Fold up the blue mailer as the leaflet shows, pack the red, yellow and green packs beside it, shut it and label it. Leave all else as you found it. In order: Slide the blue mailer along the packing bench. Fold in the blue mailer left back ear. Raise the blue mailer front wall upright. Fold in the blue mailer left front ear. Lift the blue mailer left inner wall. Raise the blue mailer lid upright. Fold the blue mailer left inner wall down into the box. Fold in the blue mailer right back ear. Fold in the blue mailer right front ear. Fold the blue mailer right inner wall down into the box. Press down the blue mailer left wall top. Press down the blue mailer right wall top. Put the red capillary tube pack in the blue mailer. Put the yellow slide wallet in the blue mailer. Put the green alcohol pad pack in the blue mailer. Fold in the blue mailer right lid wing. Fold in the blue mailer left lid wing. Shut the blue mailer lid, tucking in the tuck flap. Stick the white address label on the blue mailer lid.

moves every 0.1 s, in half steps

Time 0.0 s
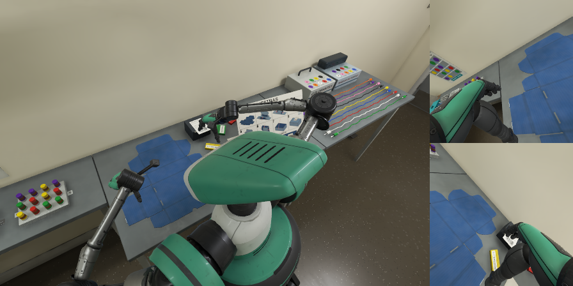C547 R504688436501600500426501567096t515488623i521606624m504606625r487607622l472604602e607628413 L428696365501600500574499433096t515512623i521394624m504394625r487393622l472396602e420676271

hold
L473508513499500498500
L428520531498500496500
L400530542497500497500
L391532546497500497500
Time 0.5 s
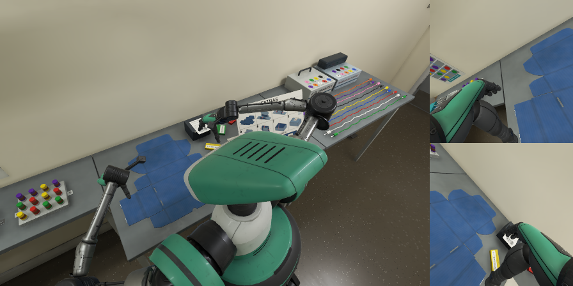C547 R504688436501600500426501567096t515488623i521606624m504606625r487607622l472604602e607628413 L413701371503600497574496433096t515512623i521394624m504394625r488393622l472396602e420677274

L392532548498500496500
L393532545499500498500
L393532545497500499500e499492551
L391530546497500499500
L391530546499500498500
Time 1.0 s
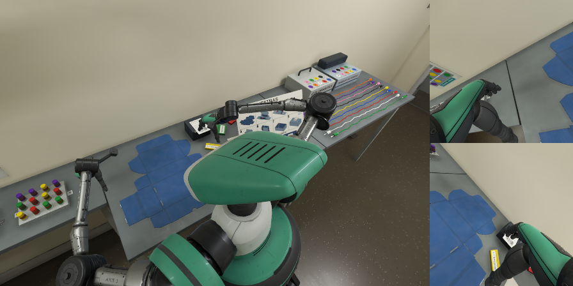C547 R504688436501600500426501567096t515488623i521606624m504606625r487607622l472604602e607628413 L384711384507600494574491433096t515512623i521394624m504394625r488393622l472396602e420676287

L396532546499500498500
L421524534
L461510516
L490500502501500502500
hold
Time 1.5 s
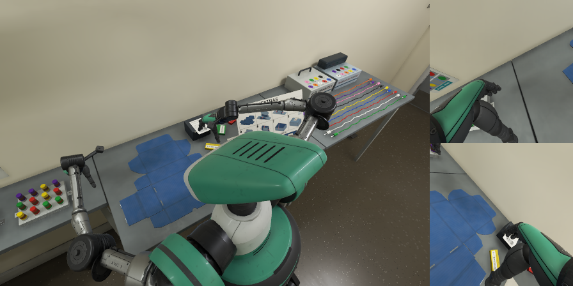C547 R504688436501600500426501567096t515488623i521606624m504606625r487607622l472604602e607628413 L371715389508599493573489433096t515512623i521394624m504394625r487393622l472396602e423673301

hold
hold
R502500508498496501500
R504502518499490503500e511522499
R502504528498484505500e515542504
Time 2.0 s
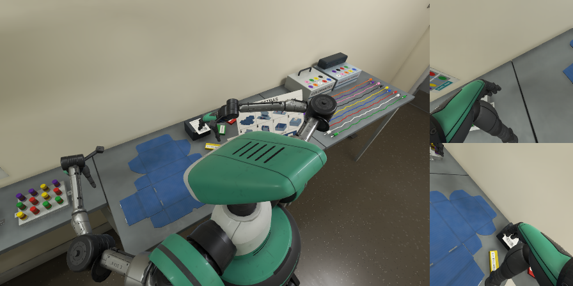C547 R504689439499600499422500563096t515488623i521606624m504606625r487607622l472604602e608630413 L371715389508599493573490433096t515512623i521394624m504394625r488393622l472396602e423673300

R497510532499476507500e514552507
R492516535502470510500e508554507
R482520533503466512500e503564512
R473520528506464513500e494564516
R469520523510464513500e488550517
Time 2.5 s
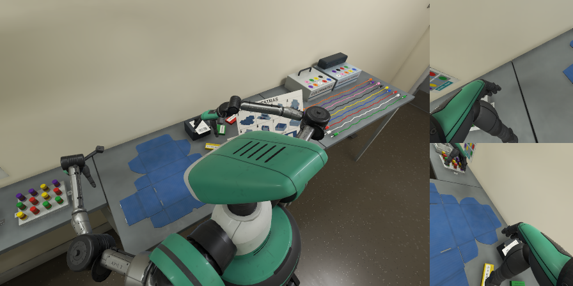C547 R500693447489599499408490537096t515488623i521606624m504606625r487607622l472604602e609646416 L371715389508599493573490433096t515512623i521394624m504394625r487393622l472396602e423672300

R468520517512468512500
R472516511510476508500
R480508505507486506500
R492502502503494503500
hold
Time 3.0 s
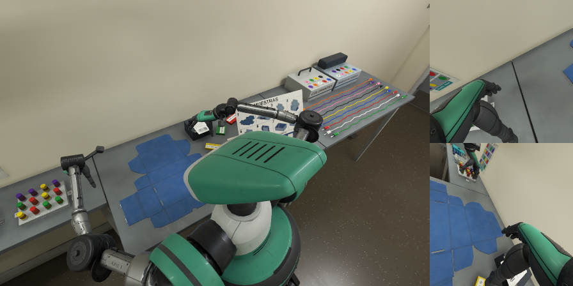C547 R494696450483599504404483521096t515488623i521606624m504606625r487607622l472604602e606654419 L371715389508599493573490433096t515512623i521394624m504394625r488393622l472396602e422673300

hold
L500500500
hold
B495502497
B485505490
B472510481
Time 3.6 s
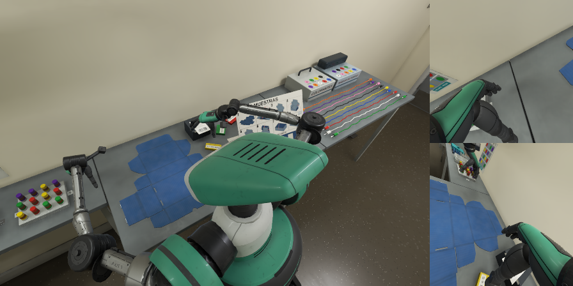C547 R498697448484599504404483523096t515488623i521606624m504606625r487607622l472604602e609654416 L374716390508599492572489432096t515512623i521394624m504394625r487393622l472396602e424673299

B461515473
B452519467
B446521462
B442523460
B442524459
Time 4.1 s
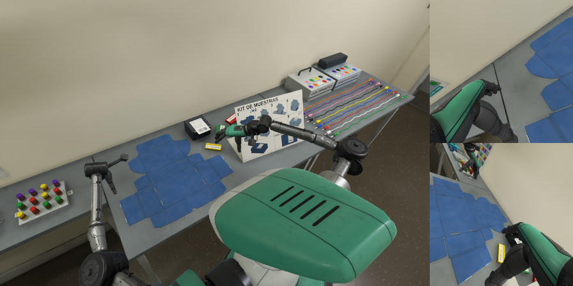C547 R530696423484598506408483536096t515488623i521606624m504606625r487607622l472604602e633654380 L399715382507599492562489422096t515512623i521394624m504394625r487393622l472396602e435673288

B444523461
B449520464
B456517469
B466513476
B477508484
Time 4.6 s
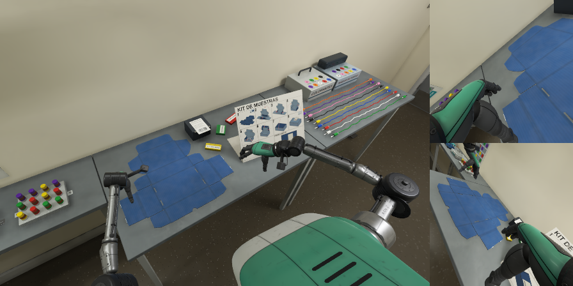C547 R554695399484598509413482546096t515488623i521606624m504606625r487607622l472604602e653653342 L419714374505600492553490416096t515512623i521394624m504394625r488393622l472396602e445673276

R496504506 B489504493
hold
hold
hold
hold
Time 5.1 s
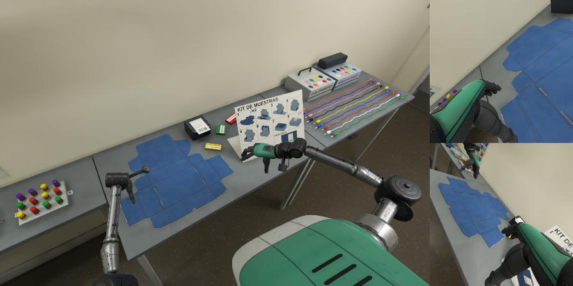C547 R555696399485599508413483547096t515488623i521606624m504606625r487607622l472604602e654654338 L420715374506599491552489415096t515512623i521394624m504394625r487393622l472396602e445673274

hold
hold
hold
hold
hold
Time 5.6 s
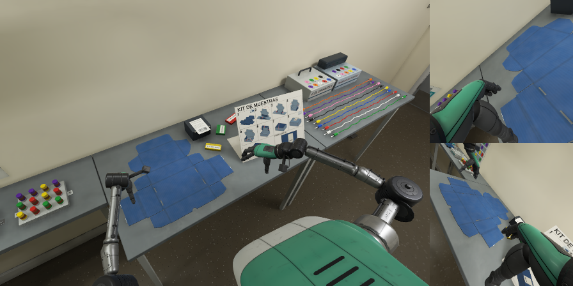C547 R555696398485598508413483547096t515488623i521606624m504606625r487607622l472604602e654654338 L420715374506599491552489415096t515512623i521394624m504394625r488393622l472396602e445673274

R461518525496512495500e457564540 L497538508
R421536552491524491500 L492574517
R400546569488530488500 L492566517
R398546569489532485500 L495526509
R397542563491532485500
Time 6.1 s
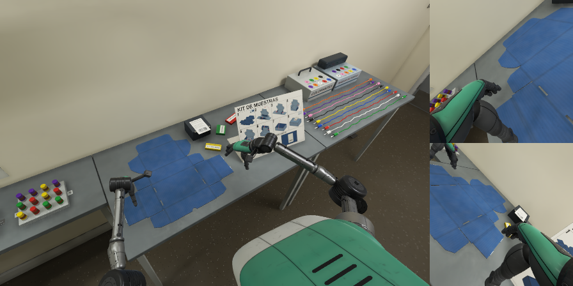C547 R534706413495600501426496567096t515488623i521606624m504606625r487607622l472604602e630675353 L419726377506599491552489415096t515512623i521394624m504394625r487393622l472396602e449675277

R399540562491532486500
R400542566492532488500
R403546567492532488500
R421564554495524489500
R446580536498516492500
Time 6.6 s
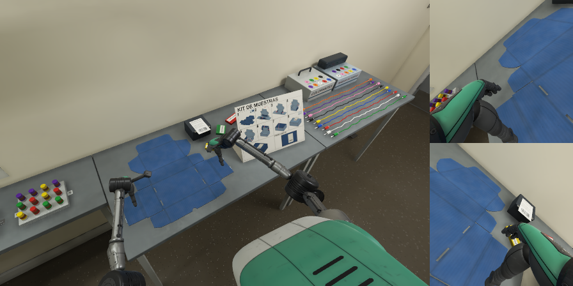C547 R511721429505599491445510583096t515488623i521606624m504606625r487607622l472604602e591678360 L419726376505599491552489415096t515512623i521394624m504394625r488393622l472396602e449675277

R473560519500510496500
R493522508
hold
hold
R500520500 L503520501
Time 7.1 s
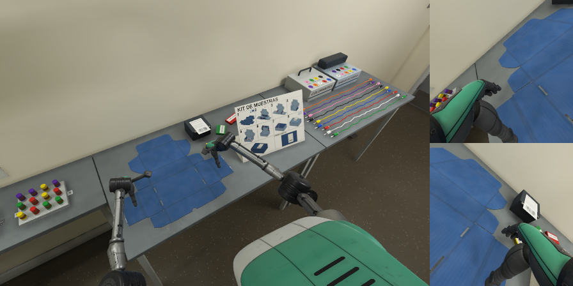C547 R509726431505599491448510585096t515488623i521606624m504606625r487607622l472604602e584678359 L419726376505599491552490415096t515512623i521394624m504394625r487393622l472396602e449675277

R503538501 L504538505
R503540501 L503540503
R500528500 L501530502
R501524497 L502526499
R503530497 L500524500
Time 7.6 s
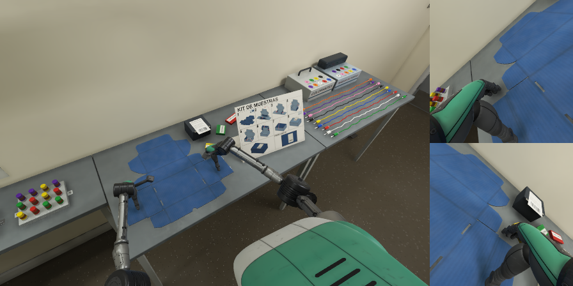C547 R509733431504600493448508585096t515488623i521606624m503606624r487607622l472604602e583681358 L420735377505600492552490415096t515512623i521394624m504394625r487393622l472396602e451678278

R504530498m501501501 L499516503
hold
hold
Rm501501502
R502524499m501502502 L498512501
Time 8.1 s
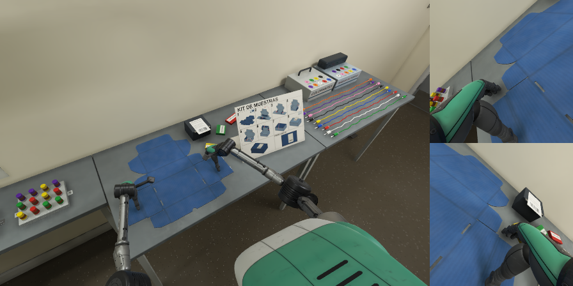C547 R509733431503600495448506585096t515488623i521606624m503605624r487607622l472604602e584682358 L420735377504600493552492415096t515512623i521394624m504394625r488393622l472396602e451679278

R499514498 L502508499
R496504495 L507504497
R495504485m502503502e502492504 L517502494m501500501
R495504471 L526504490
R505506467m502500501 L527504481
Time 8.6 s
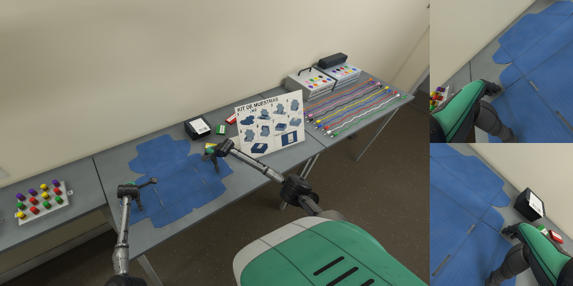C547 R508732427505600493448508585096t515488623i521606624m504612626r487607622l472604602e586681358 L424735375504600492552491415096t515512623i521394624m504390625r488393622l472396602e450681275

R513508465m502496501 L524504471m501503501
R521508459m501494501 L524504460m501504501
R526508451m501493500 L526504451m500505501e476510447
R530508446m500492500 L528506447
R532508445m500492501 L530506446m500505501
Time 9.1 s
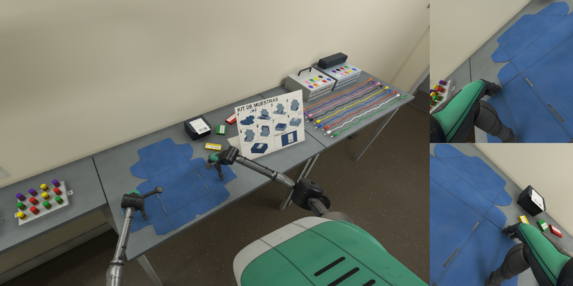C547 R514733416505600493448508585096t515488623i521606624m505609625r487607622l472604602e598686357 L430735364504600493552491415096t515512623i521394624m505392625r488393622l472396602e444684263

R530506446m499493501 L530506446m500505501
R528506447 L529506445
R528508447m499493501 L529506445i500501500m499505501
R530508446 L529506445
R531508448 L528506447
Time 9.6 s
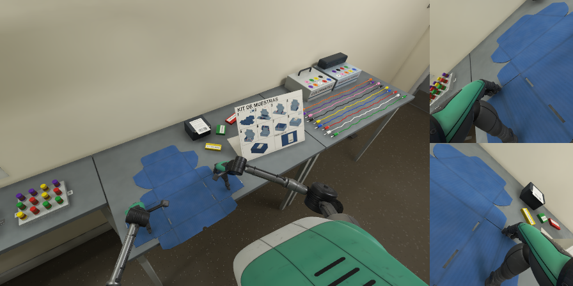C547 R522733402505600493448508585096t515488623i521605624m504607625r487607622l472604602e610688354 L438735350504600493552492415096t515512623i521395624m504393625r487393622l472396602e440686249

R529508449495498498500 L527508450
R523508459 L523508459
R516508473m500493502 L517508470i500501501e492492477
R509508485 L508508483
Ri501501500 Li500501500
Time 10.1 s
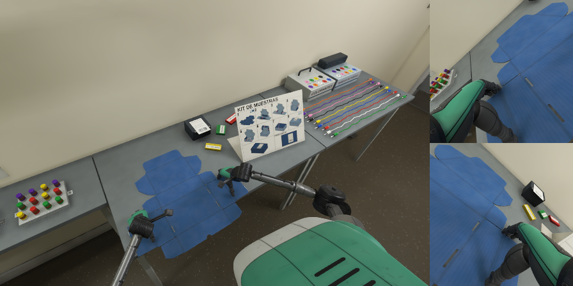C547 R526732395504600493447508584096t515488623i521606624m504607625r487607622l472604602e618688352 L442734343504600493552492415096t515512623i521394624m504393625r488393622l472396602e438685241

R503508497
Lm501505501
Rm499492501 Li500501501 B499500500
Li500502501 B494499499
B486497498
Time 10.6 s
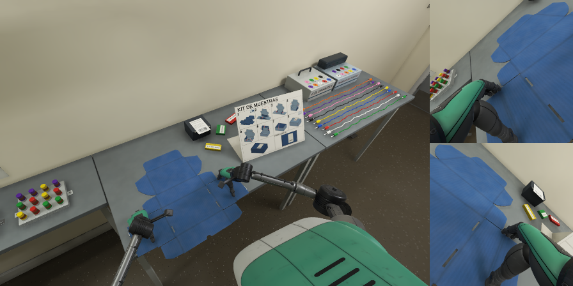C547 R526732394505600493447508584096t515488623i521605624m504607625r487607622l472604602e618688352 L442735342505600493552492415096t515512623i521395624m504392625r487393622l472396602e438685240

L506506493 B484496498
Li501503501m500507502
Ri501502499 Li501503501
Rm500497501 Li500503500
Ri500502499m500500501 Li500501500m500499500
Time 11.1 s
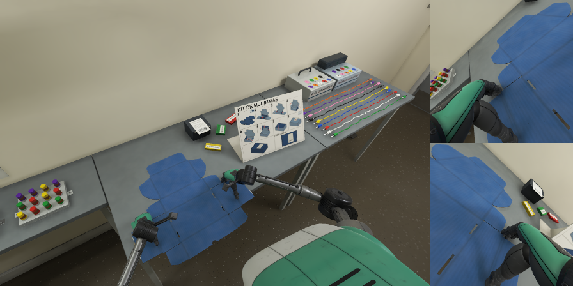C547 R530732391505600493448509585096t515488623i521603625m503597626r487607622l472604602e622688348 L446734340505600493552491415096t515512623i521399625m504403626r488393622l472396602e441685238

Rm501505501 Li500498500m500494500
R501508497497500499500i500505498m501508500 Li500496499m500492500
Ri500505498m501508500 Li500497499m499491499
Ri500505498m501508500 Lm499491499
Ri500505498m501508500 Li500496499m499491499
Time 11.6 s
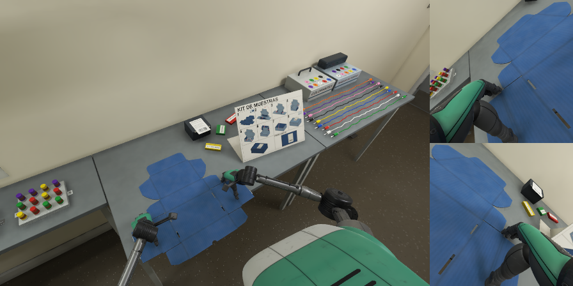C547 R530732391505600493448508585096t515488623i521604625m504602626r487607622l472604602e622688348 L446734339505600493552491415096t515512623i521398625m504396625r488393622l472396602e441685238

Rm501508499 Li500495498m499493499
R495494498500500500500t500503501i500498500m500500499r500497500l500498501 L493492503500500500500t500497501i500498499m500502500r500503500l500502501
R474464481501498502500t500505502i500495501m500497500r500495500l500497502 L474460510501500497500t500491501i500501500m500511500r500509500l500506503
R450440459m500495500r500495500 L455430517502498490500t500489501m500513500r500512500l500508504
R434456429503496503500t500505501m500495500r500495500 L453432517507494472500t500489500m500512500r500512500
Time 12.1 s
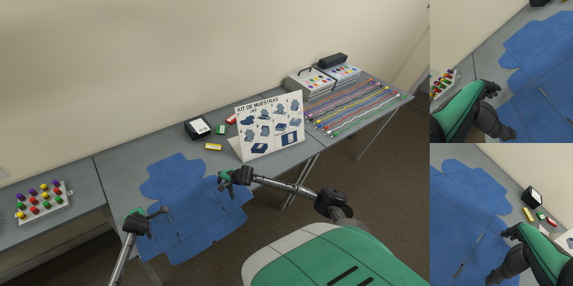C547 R523724385503600494447507584091t515493624i521596627m504602625r488601622l472602604e618688350 L440725342510599494552489415087t515502624i521396624m504404625r488404622l472403606e440682239

R424484407506494504500t500505500m500496500r500496500l500497502 L460452518513490457500t500488500m500513500r500512500l500505502
R419500401506494504500m500496500r500497500l500496502 L468470517519490450500t500495501i500508502m500502501r500503500l500504502
R417502402506494504500t500504501i500505499m500499500e427522494 L474482516520490449500t501479499i499519502m500505500r500502500l501506502
R419502401506494504500t500517502i500497501m500495500e423518491 L477490517518488448500t500496500i500507501r500504500l501507502
R420502403506494504500t500499500i500503499m500499500 L479492516518488448500i500505499
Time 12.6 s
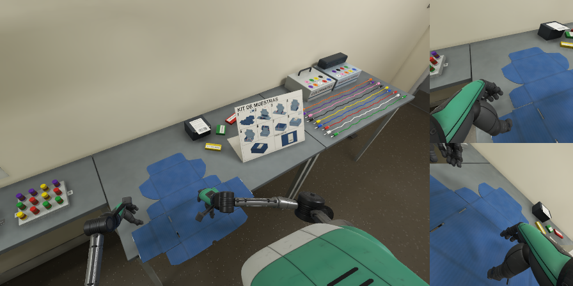C547 R501724359500600500442500582074t515506626i521595627m504596625r488598622l472598606e600694348 L434718348555583512553477418060t516486625i521408626m504415625r488414622l473412609e440683239

R420512413505494502500 L483494515519488450500i500506499r500503500
R424526427503496503500i500505498 L484496514519488450500t500487499i500504501m500503500r499500500
R441540448 L483496517518490448500t500501500i500499500m500501500r499500500
R460546470503500503500 L483496517518490448500t500503499i500499499r501500500
R482530484512500508500i501505498 L485496516518488448500t500508500i500504499r501500500
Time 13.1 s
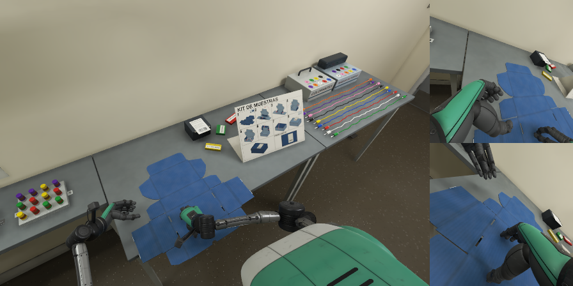C547 R484733345498600505441495580084t515497625i520595627m504597625r488598622l472598606e583700341 L430715353584545530548466419059t515488624i521412625m504416625r488415622l473413609e444688245

R499510489523498516500t500511501i500503499m500497500e515506500 L487498515516488449500
R507504492528498518500t501524501i500496501m500493500 L487498515517488450500
R506506495528500518500t502531500i500491502m500491500 L489498514517490455500
R506508493528500518500t501521499m500495500 L493500510511494471500
R506506493529500520500t500478498i501508497m500506500
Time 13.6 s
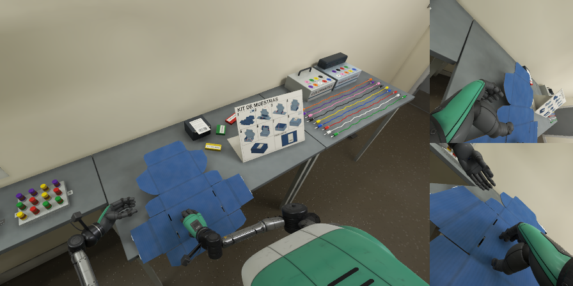C547 R485733343482594530443466575050t516523625i521587629m504589625r488598622l472598606e587702340 L428714356591507541540459418060t515491624i521416625m504416625r488415622l473413609e449692253

R506508495529500520500t499467497i501512495m500508500
R506510495528500518500t499465496i500509497 L508500503
R506508495528500518500t500481496i500502499e509506496 L536500521
R505508496527500516500 L564500539
R504506498t500498499 L575498547e513516500
